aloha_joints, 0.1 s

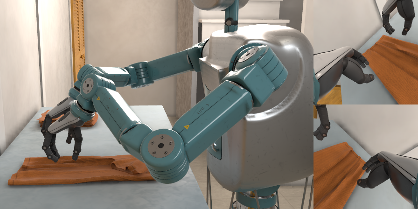R joints 79 30 -71 94 44 -69 55, 615 -93 856, 0 11 -99, 99 15 1, 35, tips 15 21 125, 21 70 126, 5 71 126. L joints 62 24 -49 104 32 -88 48, 573 84 866, -3 -10 -99, -99 14 1, 34, tips 15 -22 124, 21 -71 125, 4 -71 126. Torso joints 221. Base. Camera 411 1158 1247, -8 -97 -22, -100 8 1
[1.083, 0.411, -0.858, 1.815, 0.566, -1.534, 0.834, 0.36, 0.015, -0.022, 0.124, 0.021, -0.071, 0.125, 0.004, -0.071, 0.126, 1.374, 0.528, -1.243, 1.637, 0.774, -1.210, 0.967, 0.36, 0.015, 0.021, 0.125, 0.021, 0.070, 0.126, 0.005, 0.071, 0.126, 0.221, 0.000, 0.000, 0.000]

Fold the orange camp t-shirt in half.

[1.114, 0.372, -0.852, 1.691, 0.566, -1.457, 0.786, 0.36, 0.015, -0.022, 0.124, 0.021, -0.071, 0.125, 0.004, -0.071, 0.126, 1.400, 0.489, -1.248, 1.527, 0.804, -1.159, 0.927, 0.28, 0.016, 0.028, 0.124, 0.021, 0.065, 0.125, 0.005, 0.068, 0.125, 0.221, 0.000, 0.000, 0.000]
